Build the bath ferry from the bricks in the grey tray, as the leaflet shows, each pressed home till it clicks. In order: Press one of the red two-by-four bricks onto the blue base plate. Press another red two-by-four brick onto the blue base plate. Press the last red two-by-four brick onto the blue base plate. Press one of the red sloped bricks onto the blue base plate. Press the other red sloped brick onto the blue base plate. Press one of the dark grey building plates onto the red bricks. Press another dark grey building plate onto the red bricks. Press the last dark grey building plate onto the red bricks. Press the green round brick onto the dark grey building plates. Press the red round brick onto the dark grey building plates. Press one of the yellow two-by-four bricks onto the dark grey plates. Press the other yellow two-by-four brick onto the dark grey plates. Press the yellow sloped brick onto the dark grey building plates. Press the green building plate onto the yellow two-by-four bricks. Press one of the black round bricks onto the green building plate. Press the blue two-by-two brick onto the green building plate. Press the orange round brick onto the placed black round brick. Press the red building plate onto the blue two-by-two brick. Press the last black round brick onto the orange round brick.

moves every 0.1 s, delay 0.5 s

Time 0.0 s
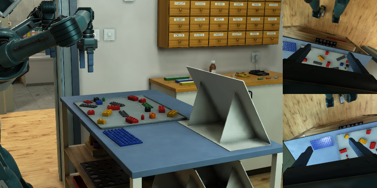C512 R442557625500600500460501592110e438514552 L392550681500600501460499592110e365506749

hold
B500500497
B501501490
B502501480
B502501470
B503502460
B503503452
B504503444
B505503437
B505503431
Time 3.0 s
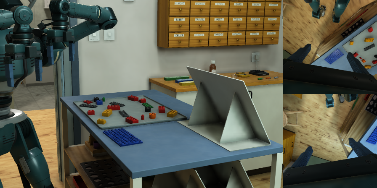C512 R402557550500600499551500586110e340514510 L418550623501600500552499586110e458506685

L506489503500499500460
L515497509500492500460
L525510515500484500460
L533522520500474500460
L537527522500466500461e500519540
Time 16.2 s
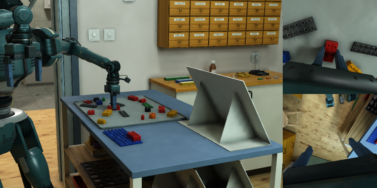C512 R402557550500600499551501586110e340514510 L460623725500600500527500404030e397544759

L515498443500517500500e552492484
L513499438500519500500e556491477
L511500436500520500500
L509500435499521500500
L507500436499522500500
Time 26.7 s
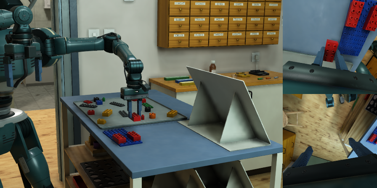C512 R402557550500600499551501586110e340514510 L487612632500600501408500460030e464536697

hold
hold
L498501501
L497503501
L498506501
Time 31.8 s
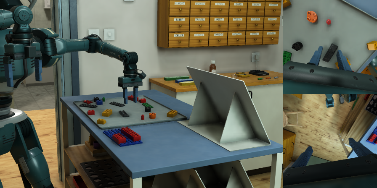C512 R402557550500600499551501586110e340515511 L484608703501600500416500446043e426541749

L500502563501497500500
L501503562501497500500
L502504563501497500500
L502506561500497500500e504502498
L502510557500498499500
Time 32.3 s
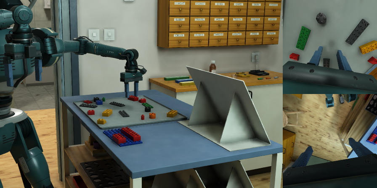C512 R402557550500600499551501586110e340514510 L484608734500600499418500442043e412544756

L502513551501498499500
L502513537
L502510522
L502505510
hold
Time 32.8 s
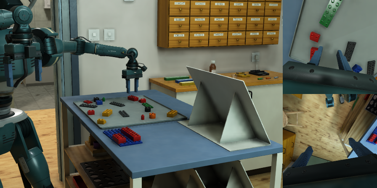C512 R402557550500600499551501586110e340514510 L484611768500600499422499438043e412545755

hold
hold
L501508499500501500500
L501516498500502500500
L501517498
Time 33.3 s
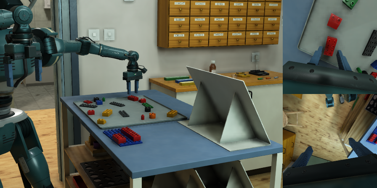C512 R402557550500600499551501586110e340514510 L484616783500600500423500437043e418544753

L500513499
L500507500
hold
hold
L500500500500500500478
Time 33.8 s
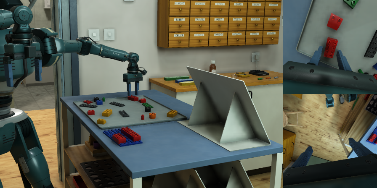C512 R402557550500600499551501586110e340514510 L485620782500600500422500438043e420543752

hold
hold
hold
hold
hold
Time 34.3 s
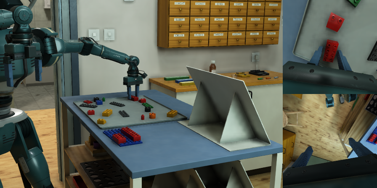C512 R402557550500600499551501586110e340514510 L485623782500600500422500438043e421543752

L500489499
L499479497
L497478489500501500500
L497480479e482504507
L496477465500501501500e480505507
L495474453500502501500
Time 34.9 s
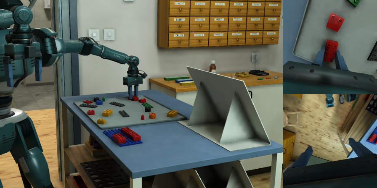C512 R402557550500600499551501586110e340514510 L485623782500600500422500438030e420543752

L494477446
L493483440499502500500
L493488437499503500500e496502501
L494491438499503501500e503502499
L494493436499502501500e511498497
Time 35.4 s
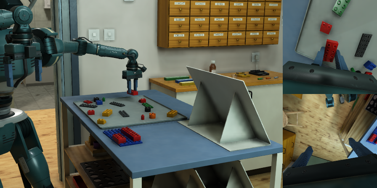C512 R402557550500600499551501586110e340514510 L483610770500600501420500439031e410545756

L494494436499502501500e514498496
L493495436499503501500
L493496435499503501500
L494498436500503500500
L494498436500503500500
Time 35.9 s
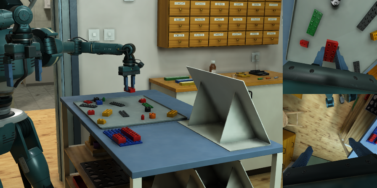C512 R402557550500600499551501586110e340514510 L480601738501600501418501443030e409544757

L494498437499503500500
L493499436499503500500
L493501436499502500500
L493502437499502501500e541490464
L493502437499503501500e541489458
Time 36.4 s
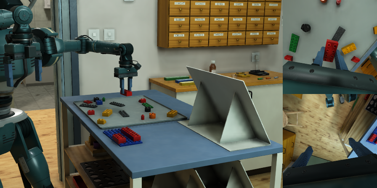C512 R402557550500600499551501586110e340514510 L477599699500600501415501448030e423541751

L494503437499503500500e538488454
L493505436500502499500e536492448
L493506436500502500500
L493510437499503500500
L494515440
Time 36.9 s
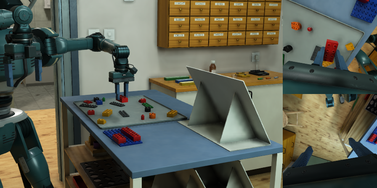C512 R402557550500600499551501586110e340514510 L473599668500600500413500451030e446535733

L495523445499502500500
L495529454499502500500
L497526470
L499519484
L501510494
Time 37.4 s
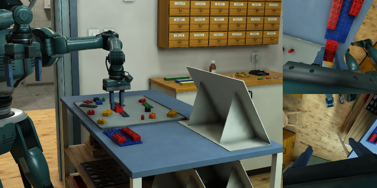C512 R402557550500600499551501586110e340514510 L470603634500600501410500456030e462534703

hold
L501500500
L500500500
hold
L500501500e501496499
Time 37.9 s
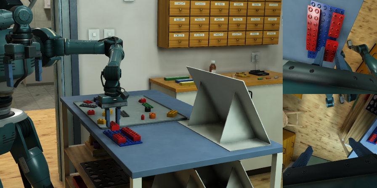C512 R402557550500600499551501586110e340514510 L468615616500600500410500457030e465540687

L500503500
L500506501
L500509500
L501510500
L500510500
L500507500
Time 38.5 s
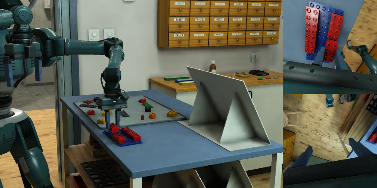C512 R402557550500600499551501586110e340515511 L468616616500600500410500457030e465539687

L501504499
hold
L500501500
hold
hold
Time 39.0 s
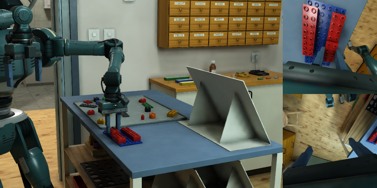C512 R402557550500600499551501586110e340515511 L468621616500600500410500457030e465542686

L500506500
L500512500
L500515500
L500518500
L500516500
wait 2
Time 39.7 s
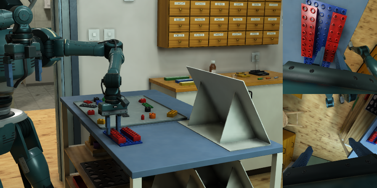C512 R401557550500600499551501586110e340514511 L468622616500600500410500457030e465542686

L500508501
L500501501500500500510
L500499500500500500507
hold
hold
hold
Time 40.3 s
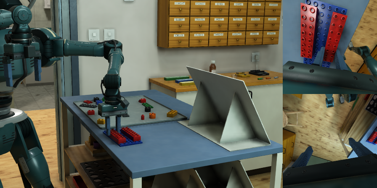C512 R401557550500600499551501586110e340515510 L468622615500600500410500457030e465543686

hold
L500490501
L501480505500500500506
L503478517
L506482532
L511486548
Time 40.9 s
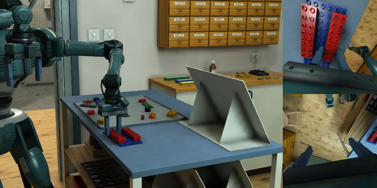C512 R402557550500600499551501586110e340515511 L468622615500600500410500457037e465542686

L513488559e486493554
L513492564e480494557
L513494566501499500500
L513496565
L514497565
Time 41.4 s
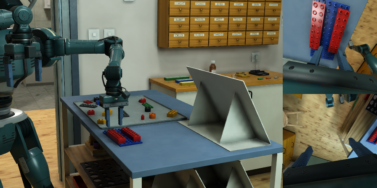C512 R402557550500600499551501586110e340515511 L470613625501600499410500457043e463538701

L514498564
L513498564501499500500
L513498565
L513499566500499500500
L513500565500499500500e469507522
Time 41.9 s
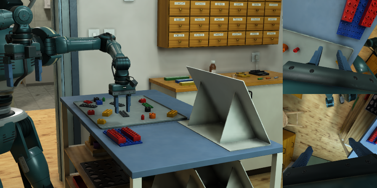C512 R402557550500600499551501586110e340514510 L477609660500600500410500456043e448537731

L513500565e472507517
L513501564501499500500e477505512
L513501565e481504509
L513502564
L513503564500499500500
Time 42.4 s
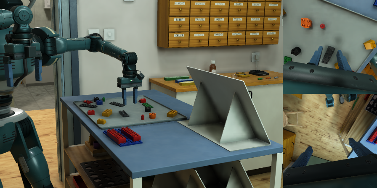C512 R402557550500600499551501586110e340514510 L484608696500600499411500455043e429539748

L513505564
L513506562
L513510560
L512513553
L509514539
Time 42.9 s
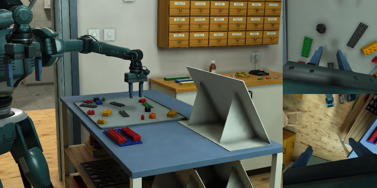C512 R402557550500600499551501586110e340514510 L491609731500600500411500454043e420541752

L506512524
L504507510
L502502503
hold
hold
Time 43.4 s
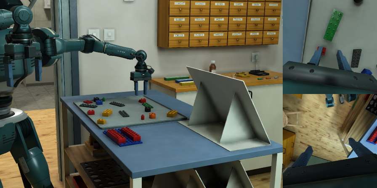C512 R402557550500600499551501586110e340514510 L497614765499600499412499453043e427540749

L501508500
L501515501
L501517501
L501514500
L500507500
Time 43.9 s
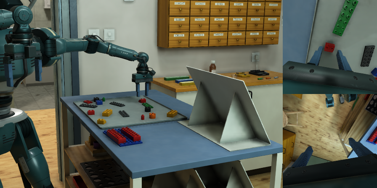C512 R402557550500600499551501586110e340514510 L498617768500600500412500453043e429540747

L500502500
hold
L500500500500500500478
hold
hold
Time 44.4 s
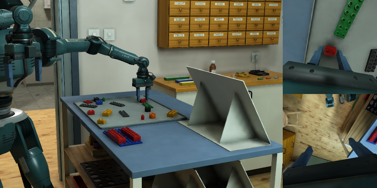C512 R402557550500600499551501586110e340514510 L498623768500600500412500453043e433541745

hold
hold
hold
hold
hold
L500491498
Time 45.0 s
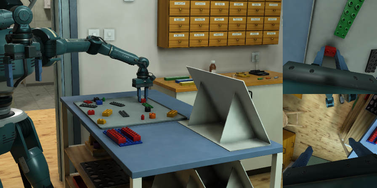C512 R402557550500600499551501586110e340514510 L498623768500600500412500453031e433541745

L499483494
L496480480
L494482465
L492484452e481503510
L491486443500501500500e486505506
L491488439
L490491437
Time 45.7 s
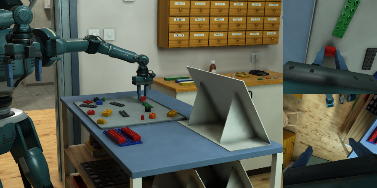C512 R402557550500600499551501586110e340514510 L497616762500600500412500453030e428540748

L489495437499501501500
L490496437
L491497436
L490497435500501501500
L490498437
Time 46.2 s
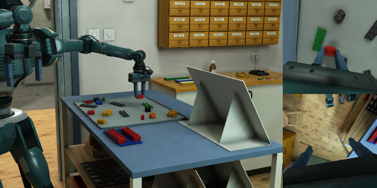C512 R402557550500600499551501586110e340514510 L493610733501600501411501454030e422541752

L490499436
L491499436499501500500
Re500500500 L491499436e532492471
L490501436e533491466
L490501436e533494461
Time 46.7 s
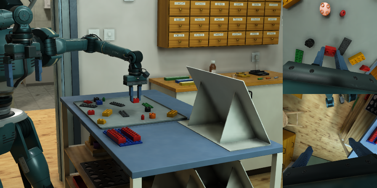C512 R402557550500600499551501586110e340514510 L488608699500600501410501456030e432539746

L489504436500501501500e532497455
L490506438e528496454
L491511441499501500500
L492514447
L494515462
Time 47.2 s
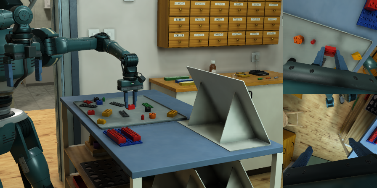C512 R402557550500600499551501586110e340514510 L483608664500600501410501456030e450536728

L496512477
L498507490
hold
hold
hold
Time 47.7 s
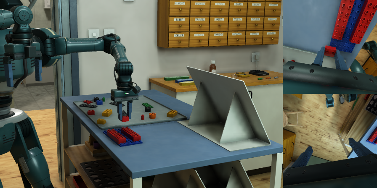C512 R402557550500600499551501586110e340514510 L479614635500600501409500458030e462537704

L499501501
L498503501
L499506501
L500509501
L500510500
L500510499
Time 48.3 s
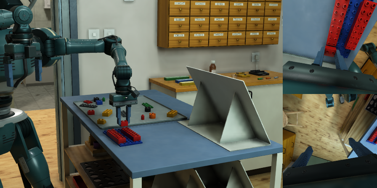C512 R402557550500600499551501586110e340514510 L478616632500600500409500458030e463538702

L501507499
L501504499
L500502500
hold
hold
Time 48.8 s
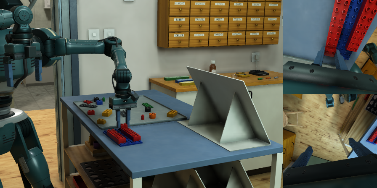C512 R402557550500600499551501586110e340514510 L478621632500600500409500458030e463540701

hold
L500505500
L500509500
L500511500
L500511500
L500512500
hold
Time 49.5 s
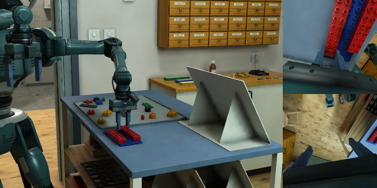C512 R402557550500600499551501586110e340514510 L478622632500600500409500458030e463541701

hold
L500506501
L500501501500500500510
L500500500500500500507
hold
hold
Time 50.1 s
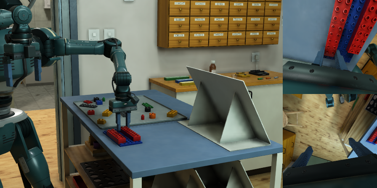C512 R401557550500600499551501586110e340514510 L478622632500600500409500458030e463541700

hold
hold
L500489501
L499480504500500500506
Re501500500 L497478516500502500500e495487518
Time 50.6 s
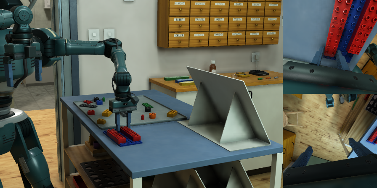C512 R402557550500600499551501586110e340514510 L478622632500600500409500458037e463541701

L494483530500506500500
L492485546500509500500
L490487558501512500500
L489492563501513500500
L488499564501514501500
L489508560501513501500
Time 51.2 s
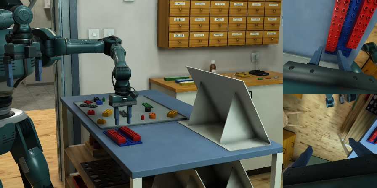C512 R402557550500600499551501586110e340514510 L477615637500600500408500460043e460537709

L490514555500511500500
L492514541500507500500
L495511525501504500500
L498506511
hold
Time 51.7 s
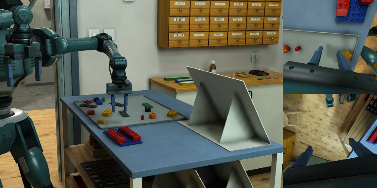C512 R402557550500600499551501586110e340514510 L470612671500600500401500484043e442538738

hold
L500501500
B499500501
L500500500 B496495511
B489487527
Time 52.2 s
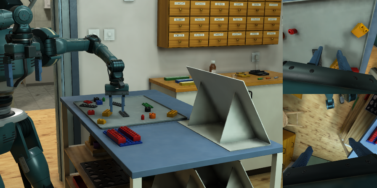C512 R402557550500600499551501586110e340514510 L467616683500600500400500492043e432540746

B482479544
B478474555
B477473558
B479476552
B484481541
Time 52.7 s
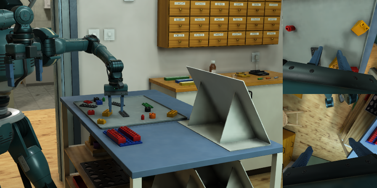C512 R403557551500600499548501588110e342514509 L463617687500600500401500488043e425540748

B491489523
hold
hold
hold
hold
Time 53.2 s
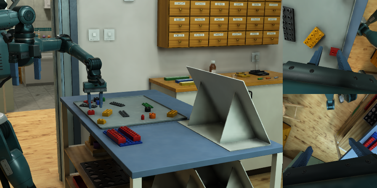C512 R402557557500600499530501595110e351514504 L435616702500600500405500469043e386540754

hold
hold
hold
L499507499500501500500
L499514498500502500500
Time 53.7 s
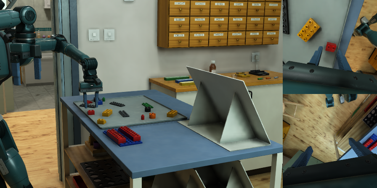C512 R402557557500600499529501596110e351514504 L434616703500600500405500468043e384540754

L500515498500502500500
L500512499
L500507500
hold
hold
L500500500500500500478
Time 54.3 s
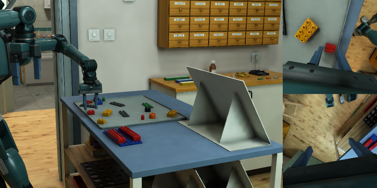C512 R402557557500600499529501596110e351514504 L433620702500600500405500469043e386540754

hold
hold
hold
hold
hold
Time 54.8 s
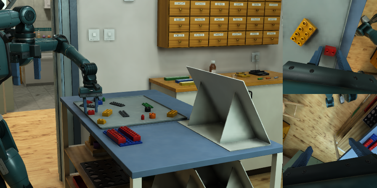C512 R402557557500600499529501596110e351514504 L433623702500600500405500470041e386540753

L500491497
L500483491
L502481475500498500500
L504482458500497500500
L505484445500497500500
L505486438500496500500e550493466
